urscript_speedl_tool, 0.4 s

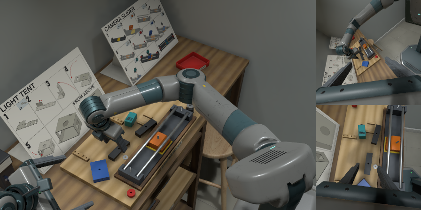R -152 1097 918, 18 95 26, 83 0 -56, 69. L -211 830 568, 41 62 67, 55 41 -72, 128. Base. Camera 1983, 0 70 72, 100 0 0

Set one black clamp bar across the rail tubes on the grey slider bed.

speedl(in_tool([0.000, 0.000, 0.065, 0.00, 0.00, 0.00]), a=5) # right
rq_move(155) # right
speedl(in_tool([0.000, 0.000, 0.000, 0.00, 0.00, 0.00]), a=5) # left
rq_move(0) # left
set_base([0.000, 0.000, 0.000])
